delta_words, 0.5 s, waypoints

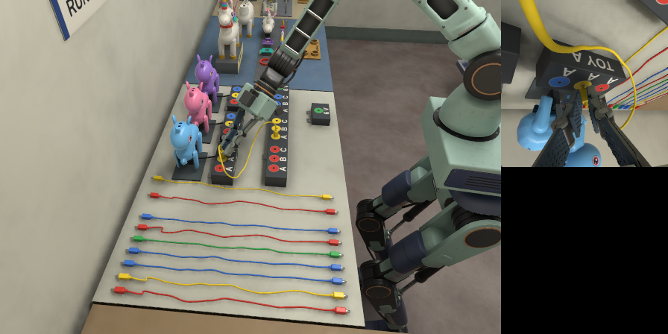R -62 677 772, -55 71 -44, 63 0 -78, 11. Base. Camera 749, 0 70 72, 100 -1 0

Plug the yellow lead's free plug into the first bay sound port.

R down 28 tipaway 0 close 11 B500500500
